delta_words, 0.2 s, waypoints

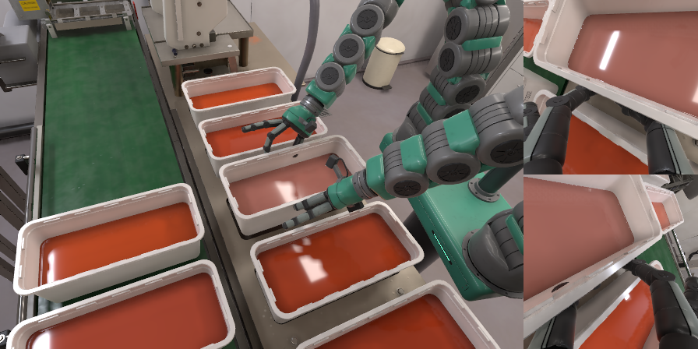R 72 587 552, -56 66 -51, -79 -61 9, 56, tips 0 -11 145, 12 19 147, -12 104 128. L 147 591 394, -60 79 14, 67 40 63, 56, tips 0 12 144, 12 -19 148, -12 -103 128. Camera 1558, 5 77 64, 100 -7 0

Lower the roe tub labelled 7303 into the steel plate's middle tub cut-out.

R right 3 down 5 near 4 tipaway 1 cw 1 open 1t500500500i500501500m500500500 L left 3 down 1 away 4 tipaway 0 close 1t500500501i500503499m500500500
